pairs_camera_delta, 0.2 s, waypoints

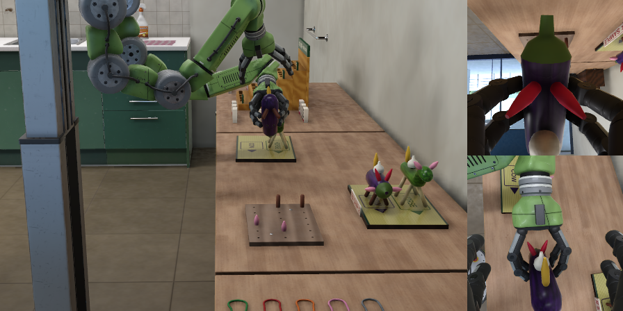R 95 -248 1986, 22 62 75, 97 -17 -15, 126, tips 18 -72 146, 18 72 147, -18 72 147, -18 -72 147. L 109 -110 2008, 2 70 -72, 100 -5 -3, 39, tips 19 27 146, 18 -28 146, -18 -29 146, -18 30 146. Base. Camera 646, 0 -96 -27

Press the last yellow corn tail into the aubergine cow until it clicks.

R: position x=+0 y=+4 z=+1 rotation rx=-1.0 ry=-5.2 rz=-3.9 grip=-21 thumb thumb_x=+0 thumb_y=+13 thumb_z=+0 index index_x=+0 index_y=-12 index_z=+0 middle middle_x=+0 middle_y=-12 middle_z=+0 ring ring_x=+0 ring_y=+12 ring_z=+0 | L: position x=+0 y=+16 z=+15 rotation rx=-0.1 ry=-0.1 rz=+0.0 grip=-14 thumb thumb_x=+0 thumb_y=-24 thumb_z=-9 index index_x=-1 index_y=+34 index_z=-14 middle middle_x=-1 middle_y=+36 middle_z=-16 ring ring_x=-1 ring_y=-34 ring_z=-13 | base forward=+0 left=+0 turn_left=+0.0
